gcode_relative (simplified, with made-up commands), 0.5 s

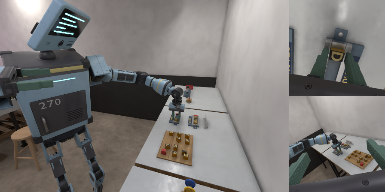R 412 -72 492, 14 99 -7, 98 -15 -13, 110. L 398 660 33, 1 0 -100, -89 -45 -1, 31. Base. Camera 918 -134 578, -69 63 -36, 68 73 -3

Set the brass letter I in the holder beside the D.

T2 G91 G1 X0.6 Y-0.8 Z13.9 A0.0 B0.0 C0.5 S32.5
